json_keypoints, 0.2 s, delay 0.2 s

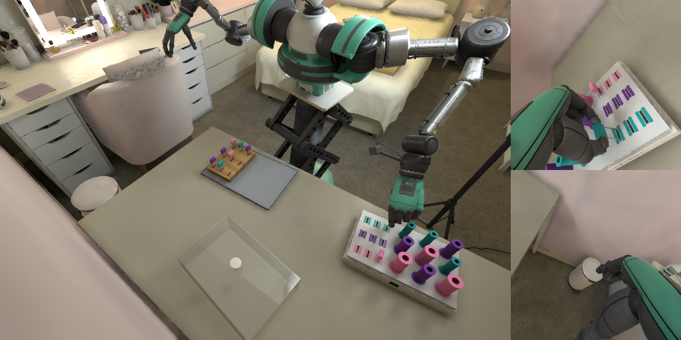R 382 -404 307, 0 0 -100, 100 0 0, 96, tips 15 -12 123, 21 106 124, 4 106 125, -13 107 122, -28 104 102. L 279 586 95, -5 20 -98, -94 -35 -3, 11, tips 15 -28 124, 15 -63 125, 7 -45 62, -10 -43 55, -22 -42 51. Base. Camera 823 643 719, -42 -54 -73, -78 63 -2
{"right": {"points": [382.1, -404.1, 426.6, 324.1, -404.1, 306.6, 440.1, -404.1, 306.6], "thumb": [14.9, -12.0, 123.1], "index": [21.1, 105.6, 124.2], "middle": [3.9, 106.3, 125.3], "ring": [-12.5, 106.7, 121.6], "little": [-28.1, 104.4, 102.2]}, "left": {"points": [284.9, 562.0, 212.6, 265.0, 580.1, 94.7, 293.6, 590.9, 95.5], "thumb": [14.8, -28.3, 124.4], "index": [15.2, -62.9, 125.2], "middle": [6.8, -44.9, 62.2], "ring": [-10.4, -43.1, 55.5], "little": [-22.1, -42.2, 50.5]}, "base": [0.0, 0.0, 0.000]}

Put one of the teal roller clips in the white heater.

{"right": {"points": [382.3, -404.4, 426.4, 324.3, -404.4, 306.4, 440.3, -404.3, 306.4]}, "left": {"points": [285.4, 561.3, 204.9, 270.4, 581.3, 87.1, 289.1, 588.4, 87.7], "thumb": [15.9, -43.0, 120.5], "index": [17.1, -49.2, 121.0], "middle": [6.8, -45.0, 62.2], "ring": [-10.1, -42.6, 55.6], "little": [-21.7, -42.2, 50.4]}}
